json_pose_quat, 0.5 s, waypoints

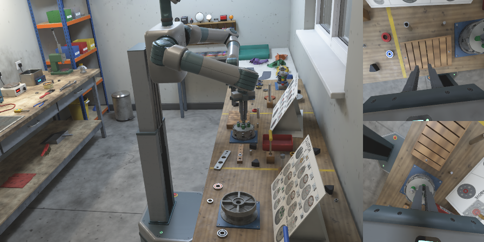R 448 31 112, -1 0 -100, 92 39 -1, 9. L 378 243 129, 0 0 -100, 1 -100 0, 29. Base. Camera 544 -1889 953, -22 89 -40, 98 20 -10
{"right": {"position": [0.448, 0.031, 0.112], "rotation": [0.002, -0.554, -0.832, 0.004], "gripper": 0.009}, "left": {"position": [0.378, 0.243, 0.129], "rotation": [0.000, 1.000, 0.004, 0.000], "gripper": 0.029}, "base": [0.000, 0.000, 0.000]}

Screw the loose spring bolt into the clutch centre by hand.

{"right": {"position": [0.450, 0.032, 0.111], "rotation": [0.003, -0.934, -0.358, 0.002], "gripper": 0.000}, "left": {"rotation": [-0.002, 1.000, 0.000, -0.002]}}
